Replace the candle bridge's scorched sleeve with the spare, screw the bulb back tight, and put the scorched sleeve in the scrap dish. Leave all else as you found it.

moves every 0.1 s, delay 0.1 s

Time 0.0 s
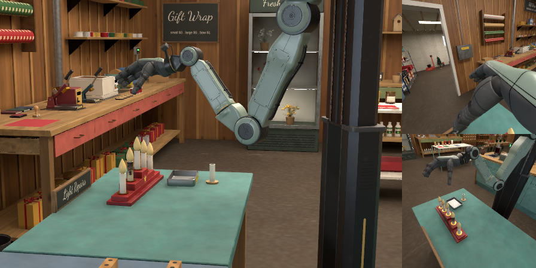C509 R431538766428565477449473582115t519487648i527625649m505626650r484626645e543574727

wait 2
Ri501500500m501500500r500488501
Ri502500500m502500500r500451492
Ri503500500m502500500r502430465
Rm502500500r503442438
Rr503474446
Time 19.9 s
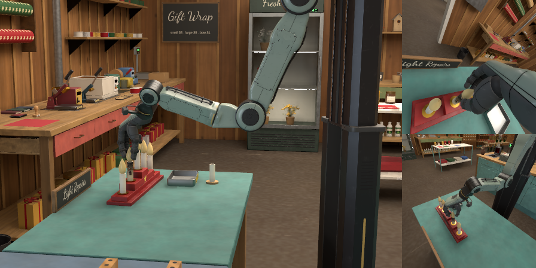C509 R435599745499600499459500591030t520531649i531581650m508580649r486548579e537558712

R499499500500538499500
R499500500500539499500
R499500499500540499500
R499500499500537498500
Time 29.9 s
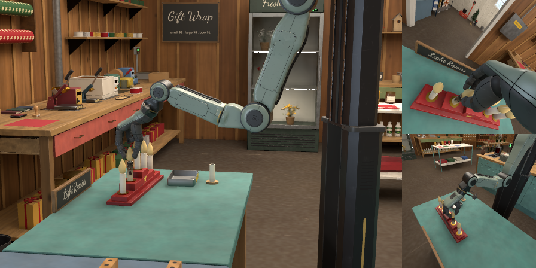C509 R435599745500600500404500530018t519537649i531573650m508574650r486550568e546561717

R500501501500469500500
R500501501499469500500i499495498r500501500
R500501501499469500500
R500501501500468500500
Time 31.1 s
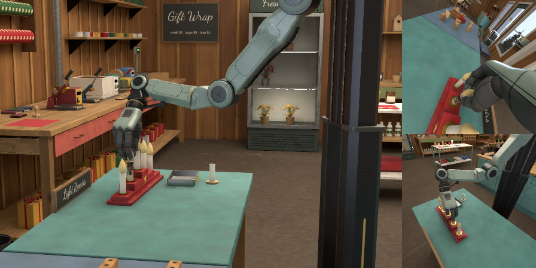C509 R435599745499600500473499404018t520537649i531574650m508574650r486551568e516540738

R499501500500474499500t499513497
R499501500501482499500
R499501500501491500500
hold
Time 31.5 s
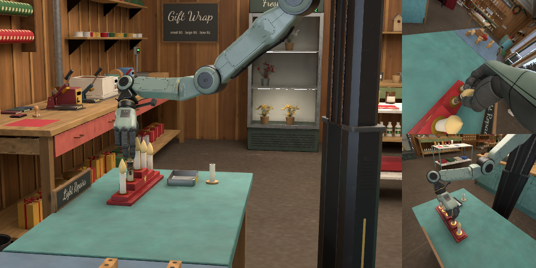C509 R435598745499600500502500400018t520538649i531574650m508574650r486551568e507531740

hold
R499501500500502499500t498510497i499495499m500494498
R499501500500504499500t499504499i500498500m500498499
R500501499501509500500t500499500i500501500m500500499
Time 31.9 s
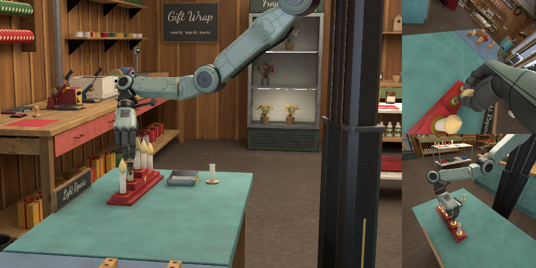C509 R435598745500600499499499400018t520537649i531574650m508575650r486551568e508531741

R500501499501517500500m500501500
R500501500500526499500
R500501500500533499500t501500500i500501500m500501500
R501501500500537500500t501498500i500502500m500502500
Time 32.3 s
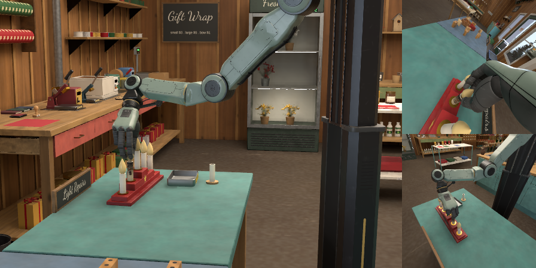C509 R435598745500600500464500407022t520535649i531576650m508576650r486551568e518542738

R501501499500539500500t501495500i500506500m500505500r500499502
R501501499501540500500t500495499r500499506
R501501499501540500500t499498500i499503500r500497508
R501501499500537500500t499500500i499500500r500498508
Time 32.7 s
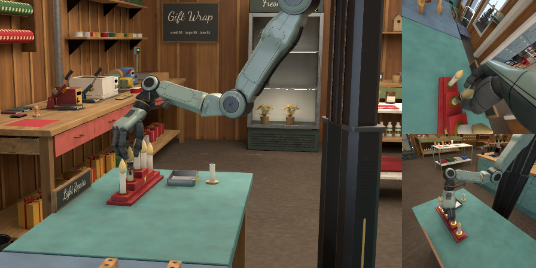C509 R435599745501600500417500444032t520530649i531581650m509581650r486550573e534554729

R500500500500536500500r500499506
R500500500501535500500
R500500499501533501500
R500500499501531501500
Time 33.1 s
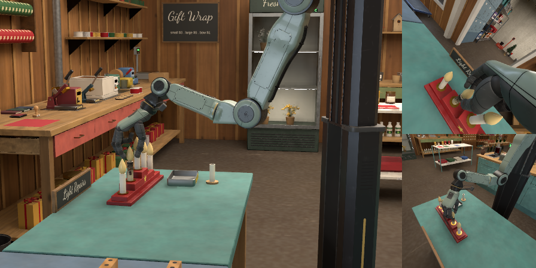C509 R435599745500600499400500499031t520531649i531581650m508581650r486549579e543559721

R500501499501531500500
R500501499501531500500
R500500500501531500500
R500500500501531499500
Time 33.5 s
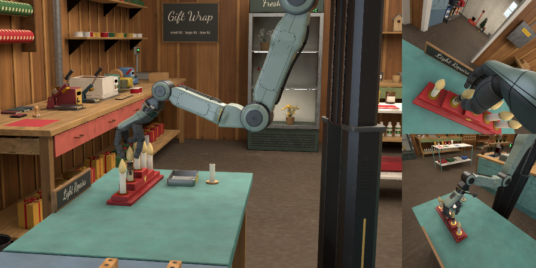C509 R436599745500600499408500540031t519531649i531581650m508581650r486549579e546561716

R500500499501531499500
R499500499501532500500
R499500499500532500500
R499500499500533499500
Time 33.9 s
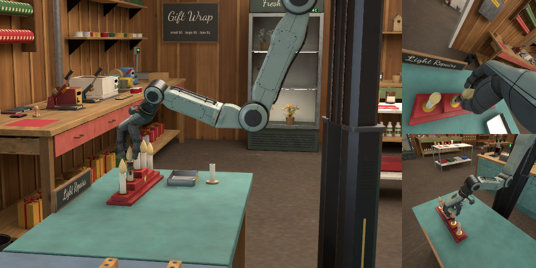C509 R435599745499600499443500582031t519531649i531581650m508581650r486549579e542559713

R499501500500535499500
R499500500501537499500
R499500500501538499500
R499500499500539499500
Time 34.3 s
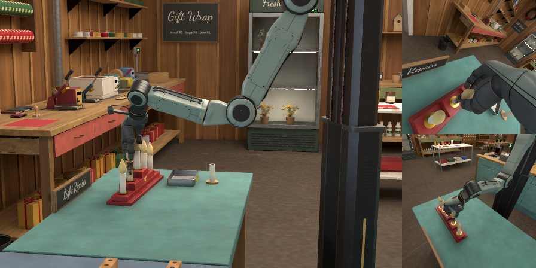C509 R435599745499600500496500600031t519531649i531581650m508581650r486549579e528554710

R500499499500540499500
R500499500500536499500
R499499500499528499500
R500499500499518499500
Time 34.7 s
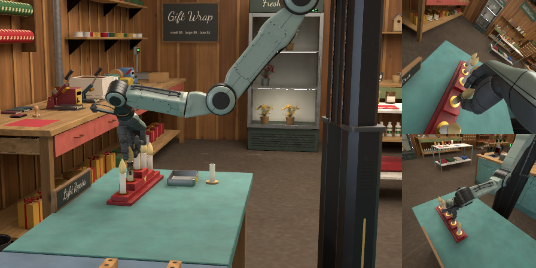C509 R435599745499600500544500590031t519531649i531581650m508581650r486549579e513543711

hold
hold
R500499500
hold
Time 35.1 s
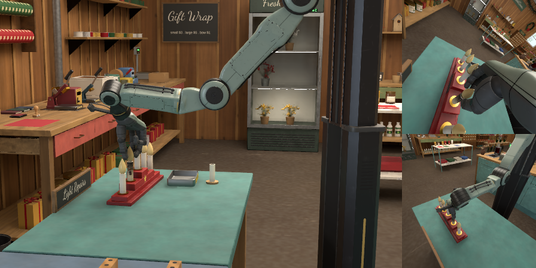C509 R435599745500600500547500588031t519531649i531581650m508581650r486549579e511541711

Rt500504500i500497500m500496500
Rt500506500i500495500m500495500
R500500500500499500500t500506500i500495500m500494500
R500500500500498500500t500505500i500495500m500494500
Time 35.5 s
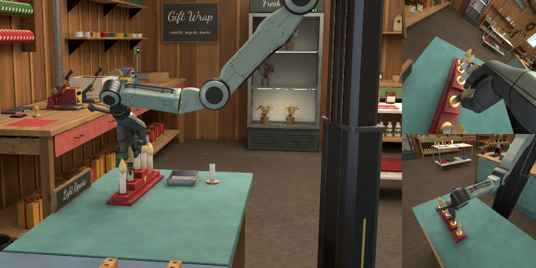C509 R435599745500600500546500589021t520536649i531576650m509576650r486549579e511541711

R500500499500495500500t500500499i500497500m500500499
R500500499500488500500t500505498i500498499m499497498
R500500499500479500500t501510497i499496498m499495497r500500497
R500500499500469500500t501511497i499495498m500494498
